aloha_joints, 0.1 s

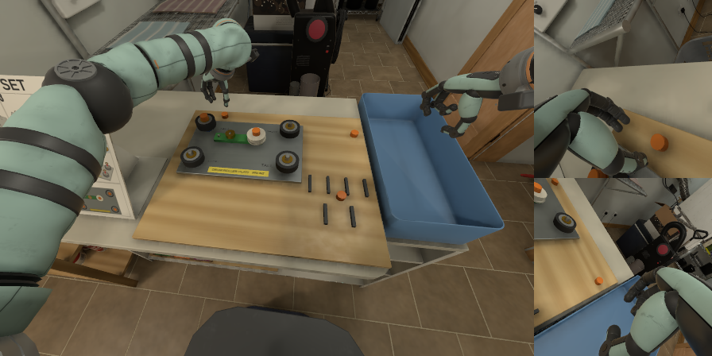R joints 90 90 -60 118 107 -74 55, 528 -254 183, 0 0 -100, 94 34 0, 22, tips 13 16 90, 14 63 91, 5 37 62. L joints 105 36 -91 47 103 -105 131, 715 232 80, -1 0 -100, -45 -89 1, 39, tips 13 -13 104, 18 -65 105, 3 -65 105. Torso joints 163. Base. Head 7 42. Camera 196 9 445, 56 10 -82, 12 -99 -3
[1.829, 0.629, -1.591, 0.828, 1.791, -1.833, 2.294, 0.49, 0.013, -0.013, 0.104, 0.018, -0.065, 0.105, 0.003, -0.065, 0.105, 1.570, 1.576, -1.047, 2.053, 1.863, -1.296, 0.967, 0.27, 0.013, 0.016, 0.090, 0.014, 0.063, 0.091, 0.005, 0.037, 0.062, 0.163, 0.000, 0.000, 0.000, 0.127, 0.730]

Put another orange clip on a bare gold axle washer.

[1.806, 0.610, -1.586, 0.803, 1.723, -1.752, 2.223, 0.49, 0.013, -0.013, 0.104, 0.018, -0.066, 0.106, 0.003, -0.065, 0.105, 1.570, 1.578, -1.047, 2.055, 1.864, -1.295, 0.968, 0.27, 0.013, 0.016, 0.091, 0.014, 0.063, 0.091, 0.005, 0.037, 0.062, 0.163, 0.000, 0.000, 0.000, 0.127, 0.730]
